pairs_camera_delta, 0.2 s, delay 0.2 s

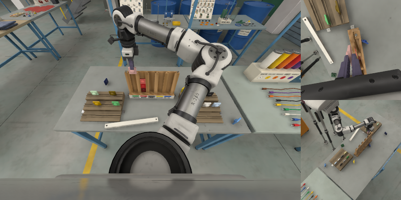R -104 -190 571, 0 58 81, 1 -81 58, 7. Base. Head 0 54. Camera 645, 0 -58 -81

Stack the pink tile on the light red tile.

position x=+52 y=-21 z=+13 rotation rx=+0.1 ry=+0.2 rz=-0.1 grip=-7 | base forward=+0 left=+0 turn_left=+0.0
